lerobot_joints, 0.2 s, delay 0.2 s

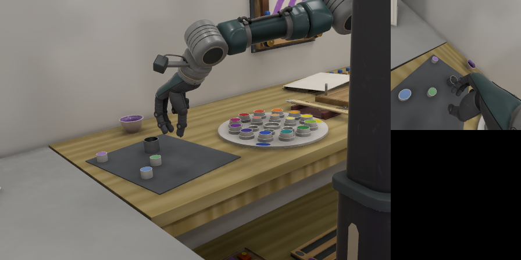R joints 39 17 -90 99 3 -72 76, 408 117 74, 1 1 -100, 95 30 2, 26, tips 15 26 124, 24 67 125, 6 68 125, -10 40 66, -22 39 60. Torso joints 871. Base. Camera -470 439 372, 87 -37 -31, -41 -91 -7
{"j1.pos": 39.4, "j2.pos": 16.8, "j3.pos": -90.2, "j4.pos": 99.5, "j5.pos": 2.7, "j6.pos": -71.7, "j7.pos": 76.1, "grip.pos": 27, "thumb_x.pos": 14.8, "thumb_y.pos": 26.4, "thumb_z.pos": 124.1, "index_x.pos": 23.9, "index_y.pos": 67.3, "index_z.pos": 125.1, "middle_x.pos": 6.2, "middle_y.pos": 67.8, "middle_z.pos": 125.1, "ring_x.pos": -9.6, "ring_y.pos": 40.5, "ring_z.pos": 66.3, "little_x.pos": -21.7, "little_y.pos": 39.4, "little_z.pos": 59.8, "t1.pos": 871.0, "forward.pos": 0.0, "left.pos": 0.0, "turn_left.pos": 0.0}

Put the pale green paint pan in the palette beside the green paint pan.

{"j1.pos": 38.2, "j2.pos": 8.8, "j3.pos": -91.6, "j4.pos": 90.4, "j5.pos": 1.9, "j6.pos": -69.2, "j7.pos": 75.3, "grip.pos": 27, "thumb_x.pos": 14.6, "thumb_y.pos": 26.3, "thumb_z.pos": 124.1, "index_x.pos": 23.9, "index_y.pos": 67.4, "index_z.pos": 125.1, "middle_x.pos": 6.1, "middle_y.pos": 68.1, "middle_z.pos": 125.2, "ring_x.pos": -9.6, "ring_y.pos": 40.5, "ring_z.pos": 66.4, "little_x.pos": -21.6, "little_y.pos": 39.4, "little_z.pos": 59.9, "t1.pos": 871.1, "forward.pos": 0.2, "left.pos": 0.0, "turn_left.pos": 0.0}
